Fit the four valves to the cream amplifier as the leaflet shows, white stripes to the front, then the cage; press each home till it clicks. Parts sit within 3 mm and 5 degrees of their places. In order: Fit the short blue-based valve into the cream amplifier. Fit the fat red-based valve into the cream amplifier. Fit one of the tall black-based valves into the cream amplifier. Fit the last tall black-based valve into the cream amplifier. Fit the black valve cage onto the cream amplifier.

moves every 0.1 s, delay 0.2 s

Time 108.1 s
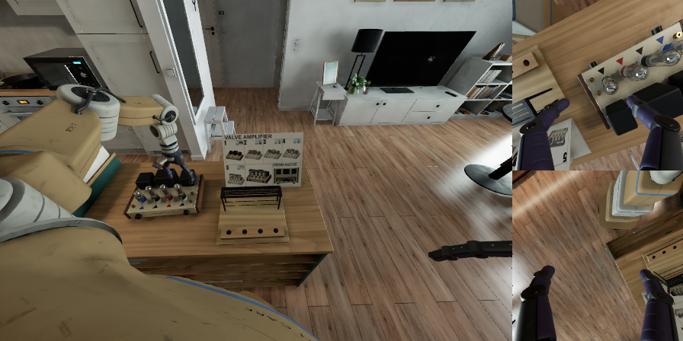C546 R592577264500600499412500548126t500426646i500574647e619501219 L422637371498599488409503541088t500553646i500449646e413542333 E529546

L562499495502527497500e534496510
L561499495502527497500
L562499494502528497500
L563499495503528497500
L563499495503528497500
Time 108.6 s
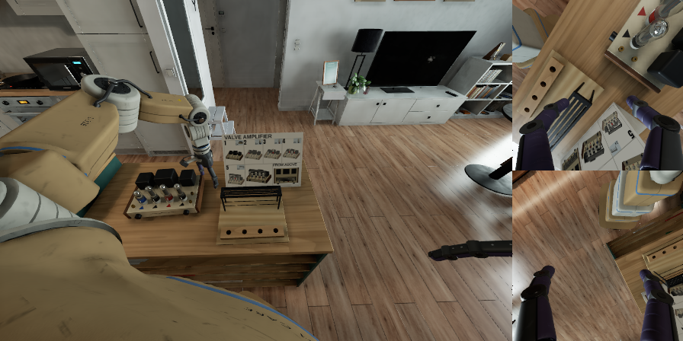C546 R592577264500600499412500548126t500426646i500574647e619501219 L451638370498600493436504577088t500553646i500448646e425540336 E529546

L561499495503528498500
L558503495503526498500
L551511496503523499500
L535517497502516499500
L519520497502509499500
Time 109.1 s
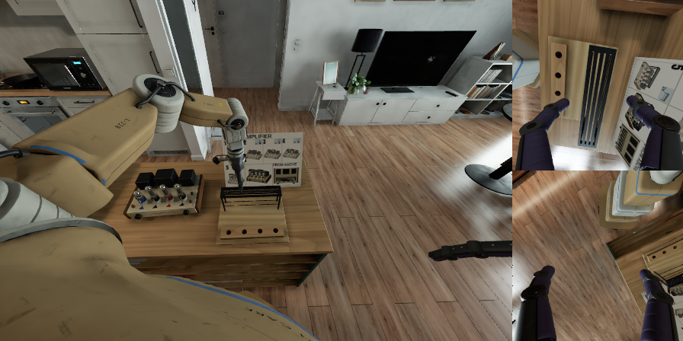C546 R591577264500600500412500548126t500426646i500574647e619501219 L483638368499600498481502598088t500553646i500448646e448541336 E529546

L505517498501503499500
L499508499
hold
hold
hold
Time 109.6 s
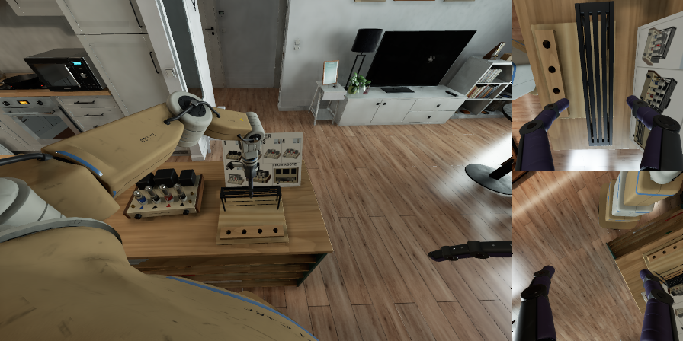C546 R591577264500600500412500548126t500426646i500574647e618501219 L493647367500600499497501600088t500553646i500448646e459548333 E529546

hold
hold
L498499499
L497499500
hold
hold
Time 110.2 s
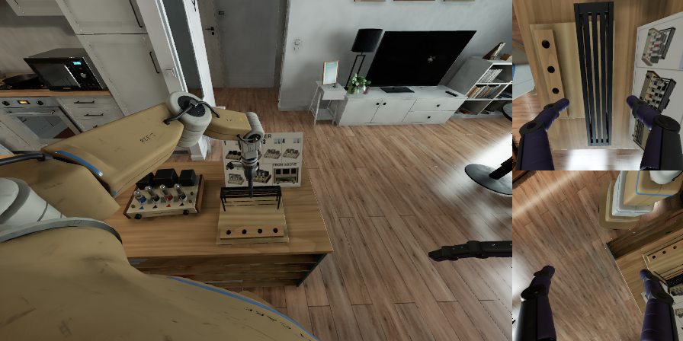C546 R591577264500600500412500548126t500426646i500574647e618501219 L493647368500600500496500600088t500553646i500448646e459548333 E529546

hold
L499506498t500488500i500510500
L499514498t500486500i500513500
L498517498i500513500
L498515498i500512500
L499510499501500500500t500498500i500512500
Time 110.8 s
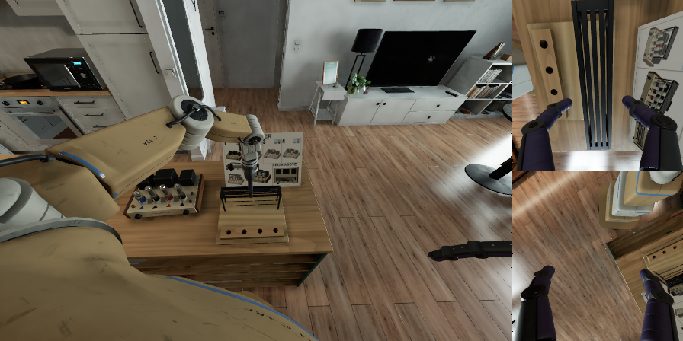C546 R591577264500600500412500548126t500426646i500574647e619501219 L492650368500600499496501600071t500543646i500456646e460551332 E529546

L499507498t500489500i500505500
Lt500496499i500504499
Lt500489498i500517496
L498499499t500483495i500533489
Lt500477494i500537487
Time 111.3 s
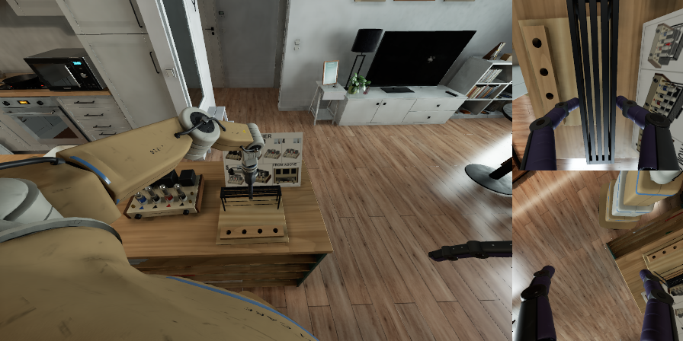C546 R591577264500600500412500548126t500426646i500574647e618501219 L492656368500600500496500600053t500534646i500465646e463555331 E529546

Li500535488
Lt500475493i500536487
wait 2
L498488498
L498475498
L499462499
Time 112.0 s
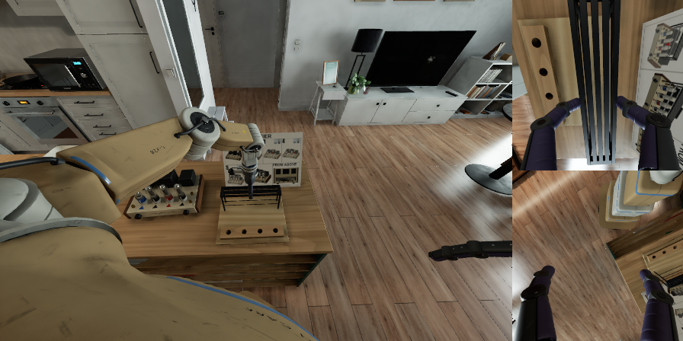C546 R591577264500600500412500548126t500426646i500574647e618501219 L492656368500600500496500600050t500535646i500469646e463555331 E529546

L499456498e491474507
L499451498e491474505
L498449498e492472504
L496450498e494470500
L493451497
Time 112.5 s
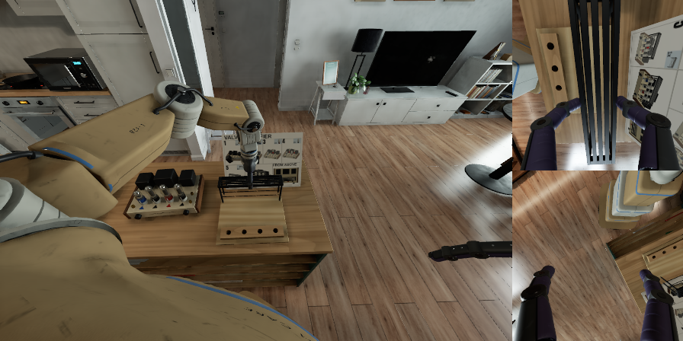C546 R591577264500600500412500548126t500426646i500574647e619501219 L492633368501600501496499600050t500535646i500469646e454540335 E529546

L485455497
L475459498
L464471498499499501500e471476499
L456481498
L453490498
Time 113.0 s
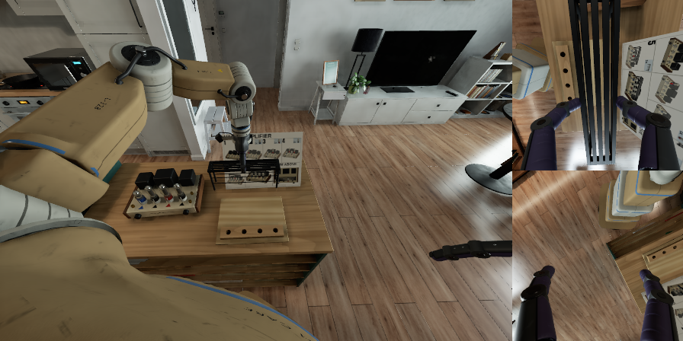C546 R591576264500600500412500548126t500426646i500574647e618501218 L485613368500600501496499600050t500535646i500469646e446528336 E529546

L452495498500499500500
L451498498
L451498499
L452497498
L452497498500499501500
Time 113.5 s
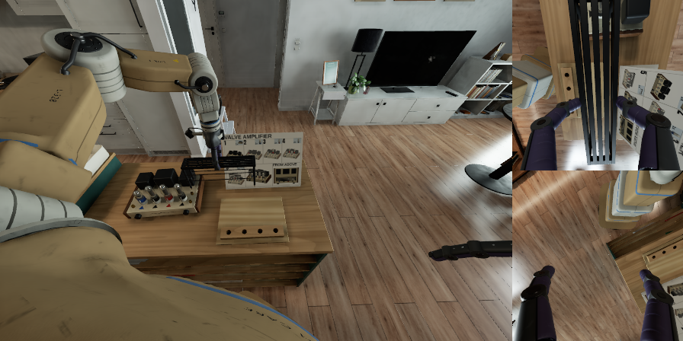C546 R591576264500600500412500548126t500426646i500574647e619501218 L461610368500600501495499600050t500535646i500469646e424523334 E529546

L452497498
L453497498500499500500
L452497498
L453497498
L453497498501499501500e478502487
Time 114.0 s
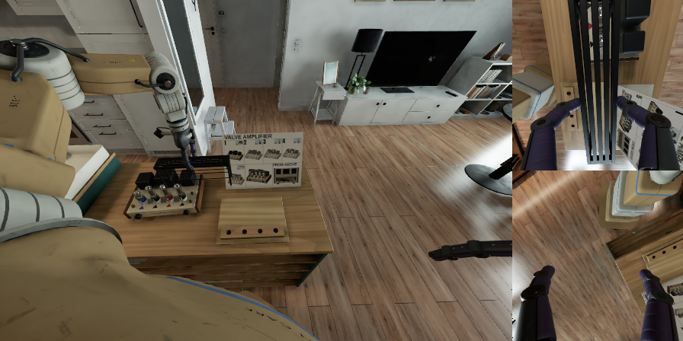C546 R592576264500600500412500548126t500426646i500574647e619501219 L434610368501600500493500600050t500535646i500469646e403525326 E529546

L453497498
L454497499
L453497498500499501500
L453498498
L454501498500499501500
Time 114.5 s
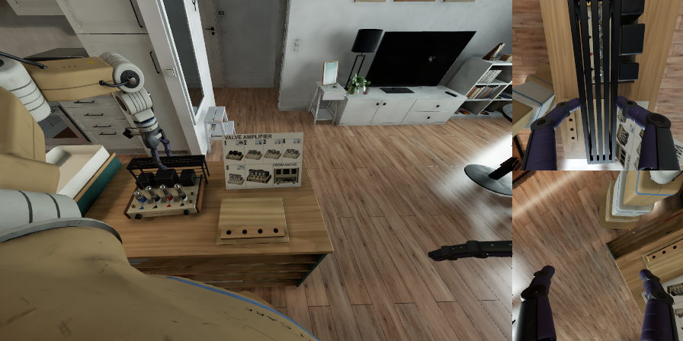C546 R592577264500600500412500548126t500426646i500574647e619501219 L412610368500600501492499600050t500535646i500469646e393527320 E529546

L457508498
L461518498501499501500
L472530498
L483538498
L492541499e505519507
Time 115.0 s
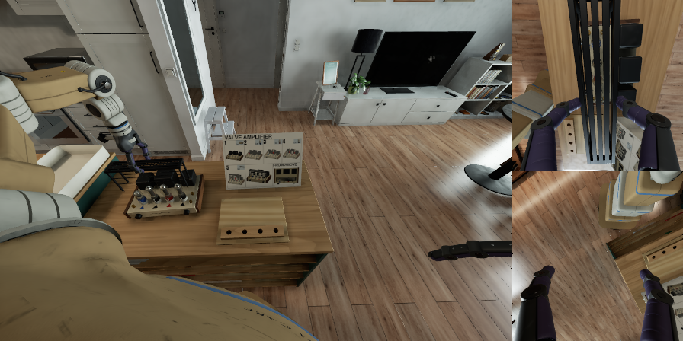C546 R592577264500600500412500548126t500426646i500574647e620501219 L390616368500600501491499600050t500535646i500469646e387532316 E529546

L498538499e506521507
L501530498e505518505
L501520498
L501510498
L501503498
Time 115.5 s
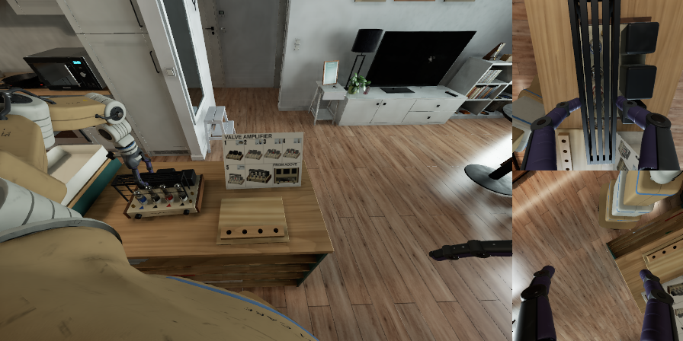C546 R592576264500600500412500548126t500426646i500574647e619501218 L386634368499600501491499600050t500535646i500469646e389540318 E529546

hold
L501498498
hold
hold
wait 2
L502497498
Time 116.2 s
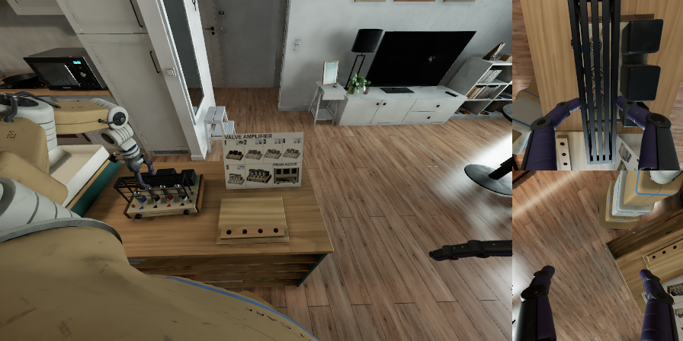C546 R592576264500600499412500548126t500426646i500574647e619501219 L386637368499600502491498600050t500535646i500469646e389541318 E529546

L503497498
hold
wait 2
L500499498
L500501497
L501502497500499499500
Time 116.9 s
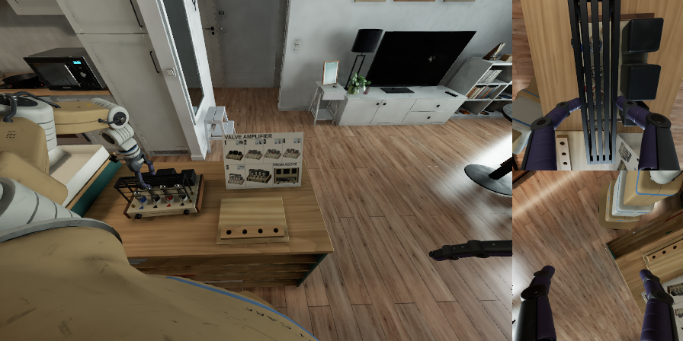C546 R592576264500600499412500548126t500426646i500574647e619501219 L387637368499600502491498600050t500535646i500469646e389541318 E529546

L501502498
L501503498500500500500
L500503498
L500503498
L501503498
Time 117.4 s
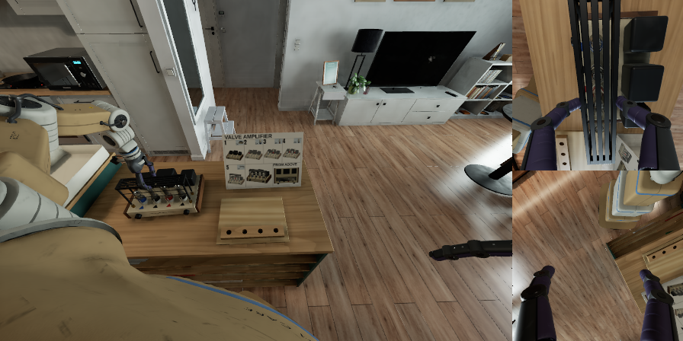C546 R592576264500600500412500548126t500426646i500574647e619501219 L387639368500600501490499599050t500535646i500469646e390542319 E529546

L501504498
L500503498
L500502498
L501502498
hold
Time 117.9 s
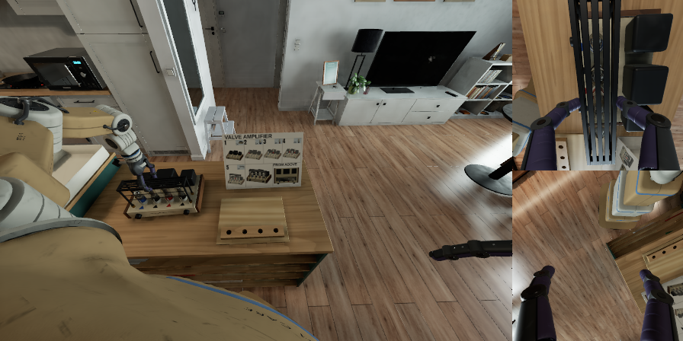C546 R592576264500600500412500548126t500426646i500574647e619501219 L387642368500600501490499600050t500535646i500469646e390543319 E529546

hold
L501498498
L501496498t500475492i500535488
L501496498
hold
hold
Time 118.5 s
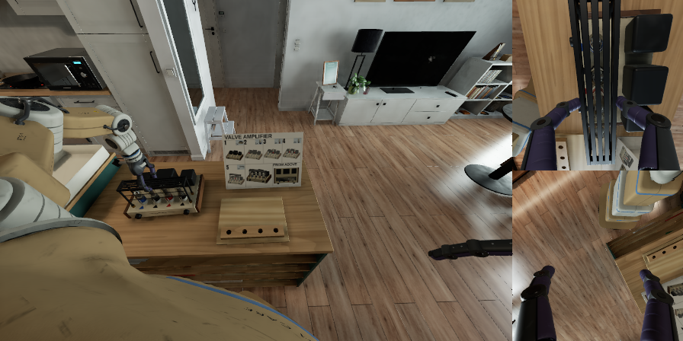C546 R592576265500600499412500548126t500426646i500574647e619501219 L387642368500600501490499600050t500535646i500469646e390543319 E529546

hold
L501497498t500481495i500528492
L501498498t500493499i500510499
L501499498t500501500i500499500
Lt500503500i500497500
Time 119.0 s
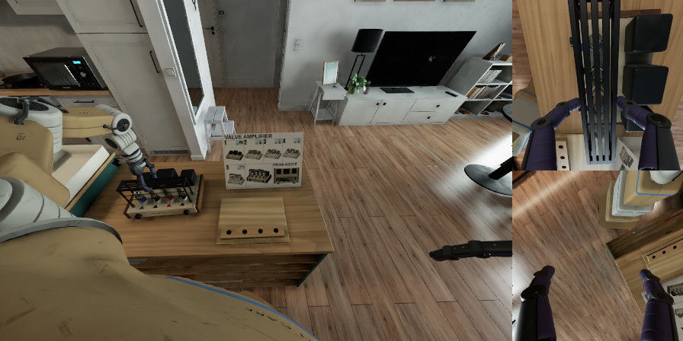C546 R592576264500600500412500548126t500426646i500574647e620501218 L387642368500600501490499600050t500535646i500468646e391543319 E529546

Lt500504500i500495500
L501498498t500512500i500486500
L501496498t500510500i500488500
L500493498t500505500i500492500
L500484498
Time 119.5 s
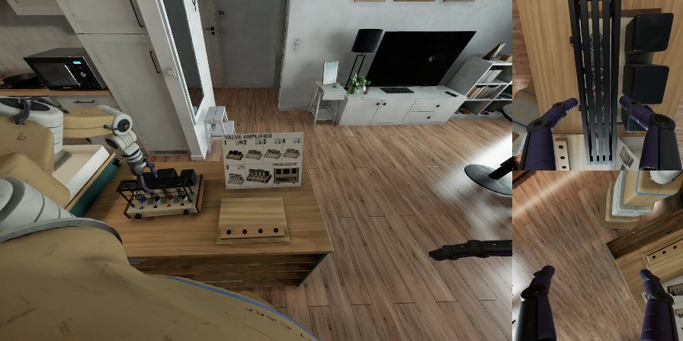C546 R592576264500600499412500548126t500426646i500574647e619501219 L387642368500600501490499600070t500545646i500459647e390543319 E529546

L500474498
L503462498
L508456495
L522462489
L535475483
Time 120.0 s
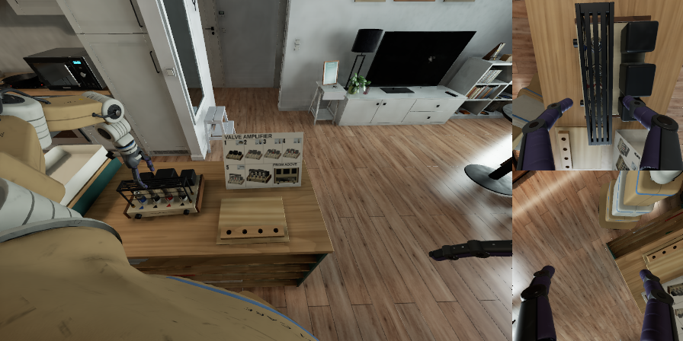C546 R592576264500600499412500548126t500426646i500574647e619501219 L387630368500600502490498599077t500547646i500454646e388540317 E529546

L544485480
L546491480
L540495481
L530497484
L517497490
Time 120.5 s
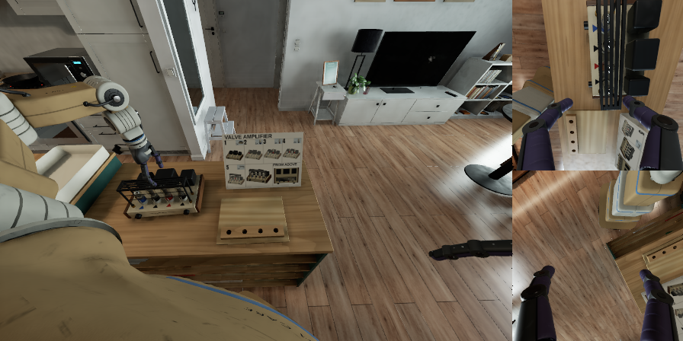C546 R592576265500600499412500548126t500426646i500574647e619501219 L406620360499600502490498600077t500547646i500454646e384537313 E529546

hold
L502498498
hold
hold
hold
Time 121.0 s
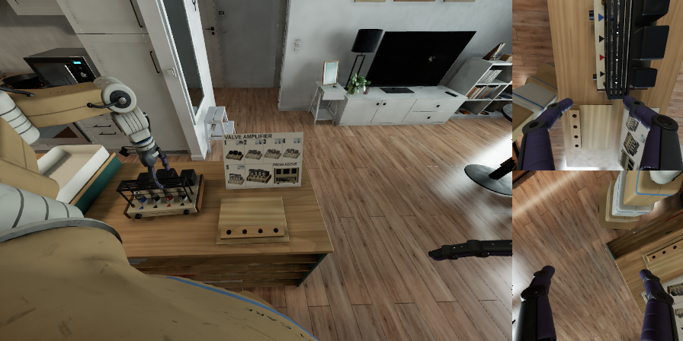C546 R592576265500600499412500548126t500426646i500574647e619501219 L412620357500600501490499600077t500547646i500454646e384537314 E529546

hold
hold
hold
hold
hold
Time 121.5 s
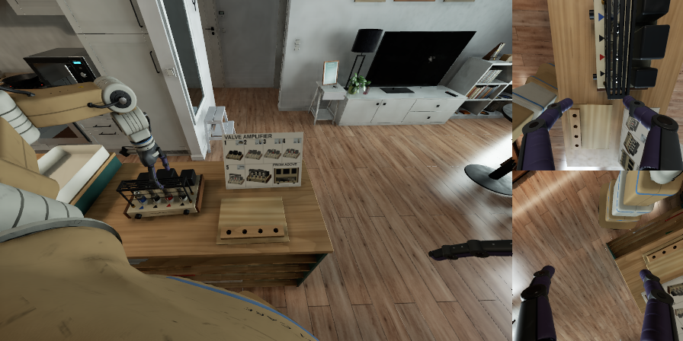C546 R592576264500600499412500548126t500426646i500574647e619501219 L412620357500600501490499600077t500547646i500454646e384537314 E529546

hold
hold
hold
hold
hold
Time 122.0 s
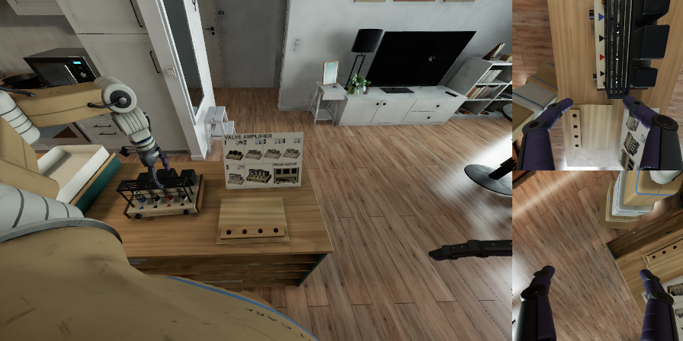C546 R592576264500600499412500548126t500426646i500574647e619501219 L412620357500600501490499600077t500547646i500454646e384537314 E529546

done
